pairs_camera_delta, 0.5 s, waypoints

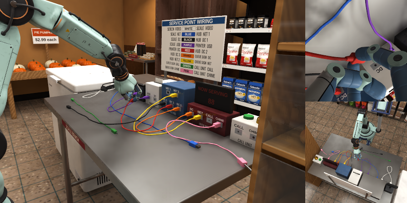R -94 -7 1028, 19 63 76, 28 -77 57, 19, tips 0 28 102, 11 1 142, -12 2 142. Base. Camera 1153, 1 -96 -28

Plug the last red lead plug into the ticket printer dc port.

position x=+72 y=-7 z=+62 rotation rx=+0.0 ry=+33.0 rz=+9.5 grip=-15 thumb thumb_x=+0 thumb_y=+0 thumb_z=+0 index index_x=-19 index_y=+0 index_z=-11 middle middle_x=+19 middle_y=-2 middle_z=-11 | base forward=+0 left=+0 turn_left=+0.0
